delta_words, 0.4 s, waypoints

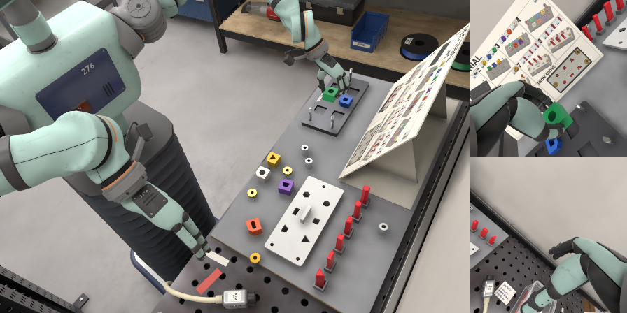R -175 499 255, 0 100 0, 76 0 -65, 81, tips 13 -10 103, 18 89 104, 3 89 105. L 148 728 777, -2 100 0, -83 -2 56, 29, tips 14 -19 104, 18 -60 105, 3 -60 105. Base. Camera 866, -14 78 62, 98 18 0

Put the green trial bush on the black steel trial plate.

R right 0 L right 37 down 22 away 42 tipaway 1 ccw 36 tipleft 3 close 15t502483496i500512497m500505498 B500500500
